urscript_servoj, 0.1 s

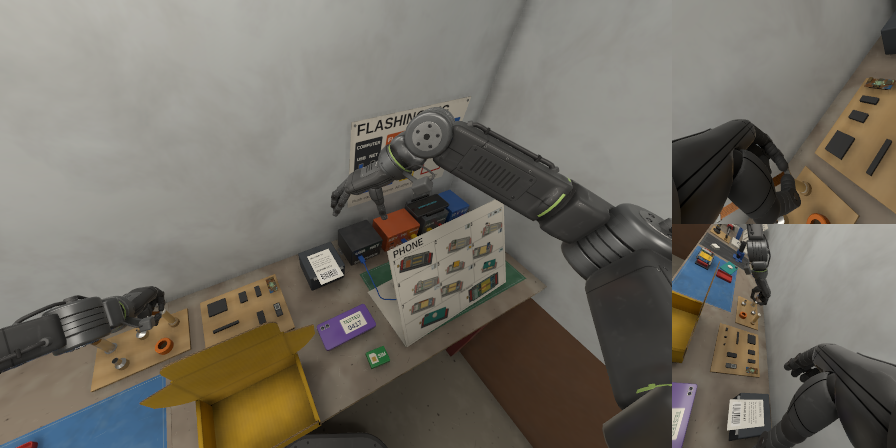R joints 77 38 -67 98 96 -71 -23, 508 -56 1143, 0 0 -100, 17 99 0, 81, tips 13 -10 103, 18 89 104, 3 90 105, -11 90 102, -24 88 86. L joints 82 90 -121 119 24 -37 75, 400 406 928, 0 0 -100, -99 -15 0, 1, tips 15 -28 90, 15 -47 92, 6 -38 54, -8 -35 49, -18 -34 44. Torso joints 834. Base. Camera 134 0 1505, 69 -1 -72, -2 -100 0
servoj([1.3431, 0.6587, -1.1766, 1.7170, 1.6707, -1.2446, -0.4061]) # right
rq_move(0) # right
set_thumb([0.013, -0.010, 0.103]) # right
set_index([0.018, 0.089, 0.104]) # right
set_middle([0.003, 0.090, 0.105]) # right
set_ring([-0.011, 0.090, 0.102]) # right
set_little([-0.024, 0.088, 0.086]) # right
servoj([1.4339, 1.5784, -2.1156, 2.0777, 0.4229, -0.6390, 1.3135]) # left
rq_move(252) # left
set_thumb([0.015, -0.028, 0.090]) # left
set_index([0.015, -0.047, 0.092]) # left
set_middle([0.006, -0.038, 0.054]) # left
set_ring([-0.008, -0.035, 0.049]) # left
set_little([-0.018, -0.034, 0.044]) # left
set_torso([0.834])
set_base([0.000, 0.000, 0.0000])

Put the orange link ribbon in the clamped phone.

servoj([1.3435, 0.6579, -1.1770, 1.7157, 1.6701, -1.2451, -0.4066]) # right
servoj([1.4139, 1.7594, -1.9862, 2.0407, 0.8099, -0.5035, 0.7762]) # left
rq_move(255) # left
set_thumb([0.015, -0.033, 0.088]) # left
set_index([0.016, -0.044, 0.090]) # left
set_middle([0.005, -0.037, 0.055]) # left
set_ring([-0.008, -0.034, 0.049]) # left
set_base([0.000, 0.000, 0.0002])
